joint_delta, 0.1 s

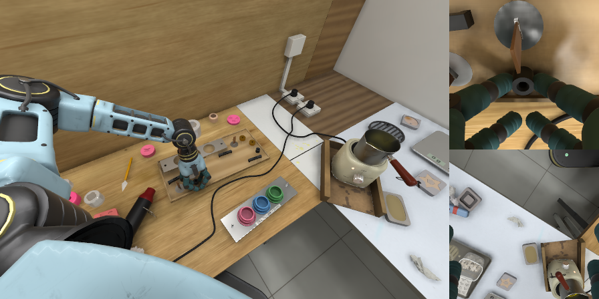R joints 35 136 -9 110 138 -105 -83, 271 -411 470, 0 0 -100, 0 100 0, 112, tips 19 -66 131, 19 66 131, -19 66 131, -19 -66 131. L joints 92 66 -125 113 -89 57 5, 362 258 29, -13 -17 -98, 79 -61 0, 13, tips 19 14 131, 19 -16 131, -19 -9 129, -19 9 129. Torso joints 680. Base. Head 26 51. Camera 120 33 624, 56 27 -78, 44 -90 0

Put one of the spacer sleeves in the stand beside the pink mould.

L513511505512504516501487t500498499i500504498m500496501r500504501 B500500500
